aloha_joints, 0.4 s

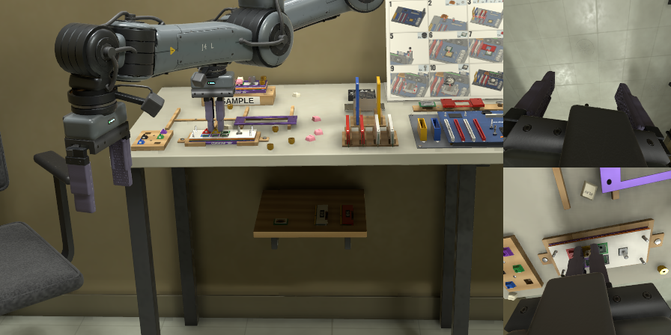R joints -11 -1 -31 90 41 -79 65, 313 -88 35, 0 0 -100, -96 -27 0, 12. L joints -1 2 70 101 5 -103 -75, 166 627 169, 0 0 -100, 0 -100 0, 94. Torso joints 583. Base. Camera -470 1595 616, 36 -87 -35, -93 -37 -5
[-0.009, 0.037, 1.217, 1.762, 0.092, -1.794, -1.307, 1.00, -0.186, -0.024, -0.545, 1.575, 0.708, -1.384, 1.131, 0.13, 0.583, 0.000, 0.000, 0.000]

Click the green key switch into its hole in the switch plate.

[-0.009, 0.037, 1.217, 1.762, 0.092, -1.794, -1.307, 1.00, -0.161, 0.024, -0.607, 1.635, 0.759, -1.458, 1.144, 0.13, 0.583, 0.000, 0.000, 0.000]
